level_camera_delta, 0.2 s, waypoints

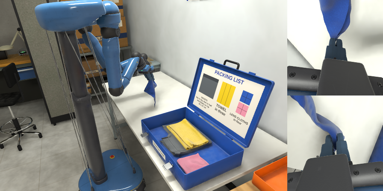R 6 567 1493, 39 89 23, 76 -17 -62, 11. L 38 661 1711, 32 95 -3, -89 31 33, 2. Base. Camera 850, -3 43 90, 100 7 0

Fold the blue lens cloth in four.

R496495494496496498495 L504474505500500497502 B500500500
